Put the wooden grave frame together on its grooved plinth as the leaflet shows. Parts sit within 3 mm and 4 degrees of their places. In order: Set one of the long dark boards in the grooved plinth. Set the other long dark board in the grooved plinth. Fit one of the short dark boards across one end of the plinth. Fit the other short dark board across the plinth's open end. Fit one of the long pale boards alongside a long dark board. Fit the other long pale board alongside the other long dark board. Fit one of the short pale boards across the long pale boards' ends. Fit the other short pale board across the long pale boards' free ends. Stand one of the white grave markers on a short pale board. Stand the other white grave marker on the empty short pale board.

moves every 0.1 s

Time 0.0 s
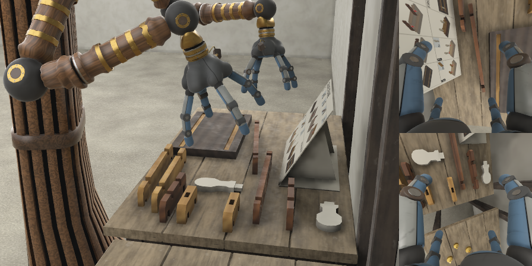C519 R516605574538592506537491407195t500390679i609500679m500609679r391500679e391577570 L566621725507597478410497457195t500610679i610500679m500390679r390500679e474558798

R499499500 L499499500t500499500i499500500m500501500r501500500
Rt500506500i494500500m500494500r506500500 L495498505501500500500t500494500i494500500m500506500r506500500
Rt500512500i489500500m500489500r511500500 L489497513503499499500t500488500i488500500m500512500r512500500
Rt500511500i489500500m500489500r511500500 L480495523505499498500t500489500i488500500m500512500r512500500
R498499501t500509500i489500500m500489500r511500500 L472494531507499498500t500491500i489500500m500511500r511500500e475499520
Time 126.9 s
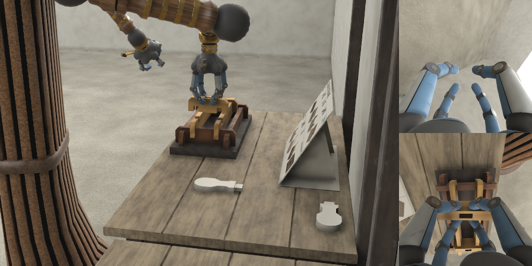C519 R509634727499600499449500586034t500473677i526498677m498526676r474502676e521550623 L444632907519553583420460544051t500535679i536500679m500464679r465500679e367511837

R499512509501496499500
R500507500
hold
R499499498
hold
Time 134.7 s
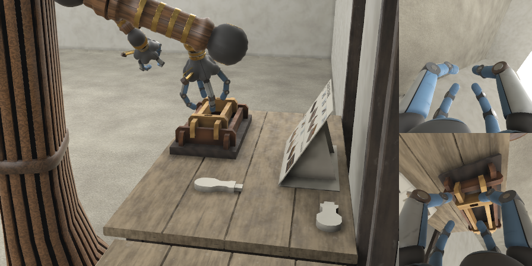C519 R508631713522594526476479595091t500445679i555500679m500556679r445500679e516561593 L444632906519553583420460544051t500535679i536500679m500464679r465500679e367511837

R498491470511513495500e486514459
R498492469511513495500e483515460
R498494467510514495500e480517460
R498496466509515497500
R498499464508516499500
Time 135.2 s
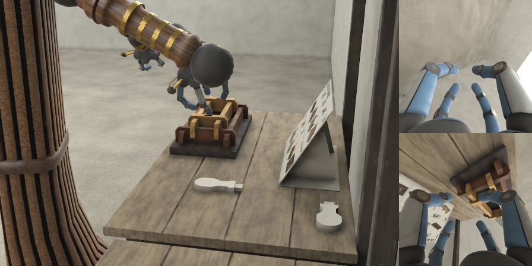C519 R507626696539585536499461592091t500445679i556500679m500556679r444500679e505570569 L444632906519553583420460544051t500535679i536500679m500464679r465500679e367511837

R498503462506517501500
R498506461504517503500
R499510461502516505500e475510472
R499513462499516507500e480507477
R499515463497515509500
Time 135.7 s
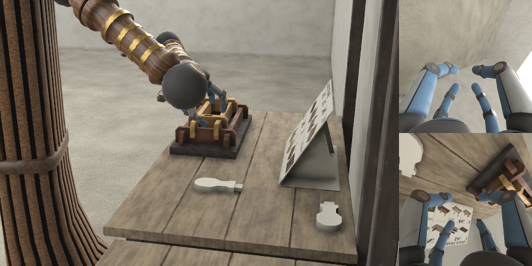C519 R506631674543585529531456584091t500445679i556500679m500556678r444500679e489578551 L444632906519553583420460544051t500535679i536500679m500464679r465500679e367512837

R499518465496514511500
R500519467496514512500
R500519467496513513500
R500519467495513513500
R500520468495513512500
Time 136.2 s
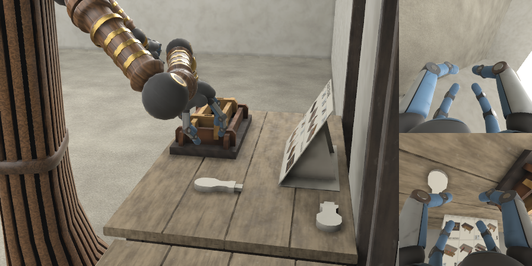C519 R505642655528595513560472575091t500445679i556500679m500556678r444500679e478581542 L444632906519553583420460544051t500535679i536500679m500464679r465500679e367512837

R500521469495513512500
R500524470496512513500e488503492
R501527471496512513500e489503493
R501529473496512511500e490506496
R501530478497510510500
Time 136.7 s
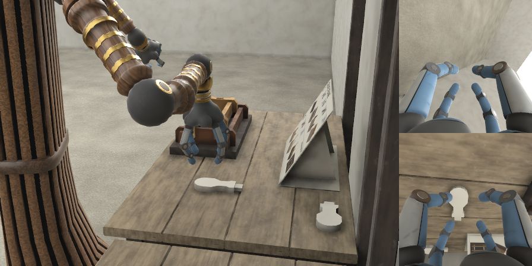C519 R505656639506600502581493559091t500445679i556500679m500556678r444500679e470584537 L444632906519553583420460544051t500535679i536500679m500464679r465500679e367512837

R501526486498506507500
R500518493499503503500
R499509497
hold
hold
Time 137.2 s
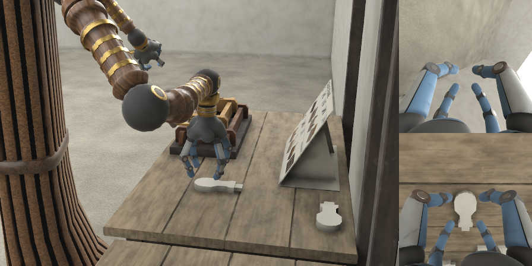C519 R505665635500600501584500554091t500445679i556500679m500556678r444500679e468586538 L444632906519553583420460544051t500535679i536500679m500464679r465500679e367512837

R499507499
R498516499
R498520499
R499520499
R499518499
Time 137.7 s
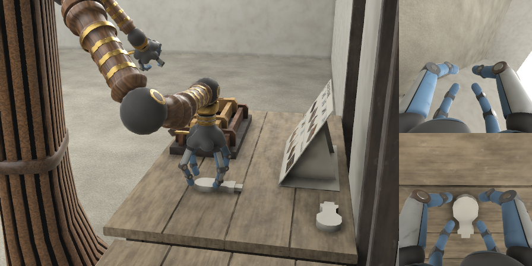C519 R505673635500600500584500554091t500445679i556500679m500556678r444500679e466589539 L444632906519553583420460544051t500535679i536500679m500464679r465500679e367512837

R500514499t500503500i498500500m500498500r503500500
R500508498t500508500i492500500m500492500r508500500
R499504499t500512500i488500500m500489500r512500500
R498502500500500500500t500512500i488500500m500489500r512500500
Rt500505500i490500500m500501500r512500500
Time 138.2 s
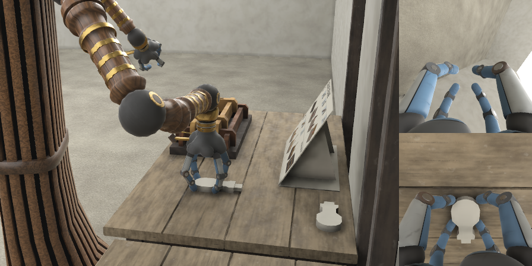C519 R505677635500600500584500554075t500454679i546500679m500549679r452500679e466590540 L444632906519553583420460544051t500535679i536500679m500464679r465500679e367512837

Rt500502500i499500500m500499500r502500500
Rt500512495i485500494m500482494r518500493
R499501500t500523490i469500486m500465486r533500485
R499494503502501501500t500531485i458500478m500455478r544500477
R500486508503502502500r543500478
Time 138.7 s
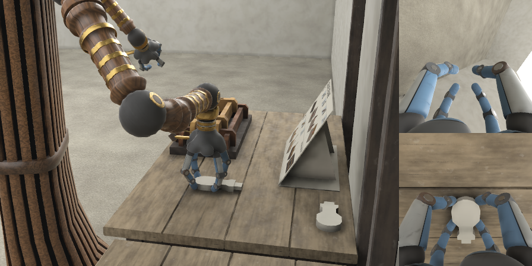C519 R505676636499600501585500553071t500457678i544500678m500547678r454500678e466591540 L444632906519553583420460544051t500535679i536500679m500464679r465500679e367512837

R502477520506505504500
R503473531510508506500r542500479
R504471538512510508500e504511517
R504470540512510508500
R504471540512510508500
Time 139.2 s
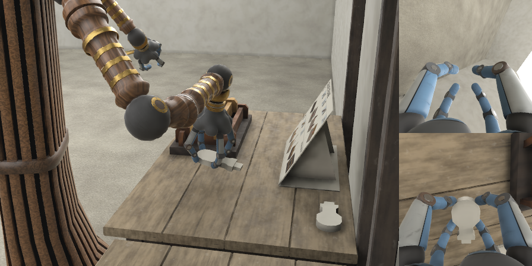C519 R507660656488597521592503538071t500457678i544500678m500547678r454500678e468595547 L444632906519553583420460544051t500535679i536500679m500464679r465500679e367512837

R504471540513510508500
R504471539513511507500
R503472540513511507500
R503473541513510508500e503513523
R504474542513510508500e503512523
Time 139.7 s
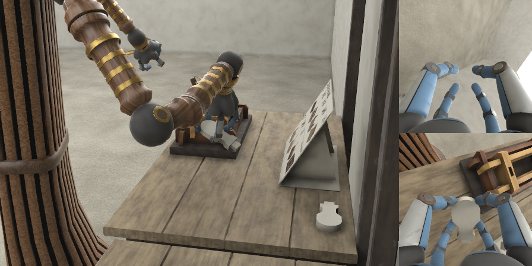C519 R510644680481586547597511520071t500457678i544500678m500547678r454500678e469604559 L444632906519553583420460544051t500535679i536500679m500464679r465500679e367512837

R504475542513511507500e500514524
R503475542513511507500e498514525
R503476544513510507500e498514527
R503478545513511507500e497514528
R503480545513511508500e495514527
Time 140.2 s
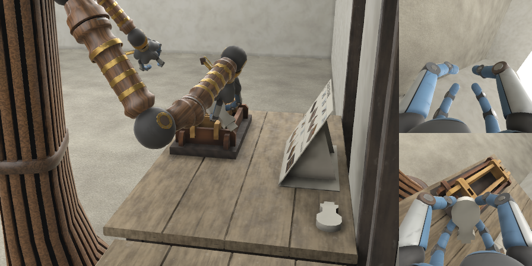C519 R513631706481570569597522504071t500457678i544500678m500547678r454500678e470611574 L444632906519553583420460544051t500535679i536500679m500464679r465500679e367512837

R503480545513511507500e495513527
R503481546513511507500e494512528
R502481547514511507500t500529486m499456478r542501479e493512528
R502481547514511507500
R501481546513511507500
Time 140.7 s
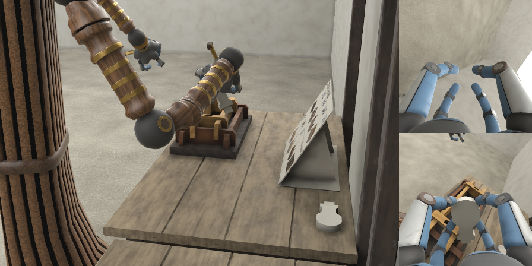C519 R516621730486551585593536493071t500457678i544500678m500548678r454500678e468617589 L444632906519553583420460544051t500535679i536500679m500464679r465500679e367511837

R501481546513512507500
R501482547513512507500e493508527
R500483547513511507500e495506527
R501485547514511507500e494505528
R501489546514512507500e492505528
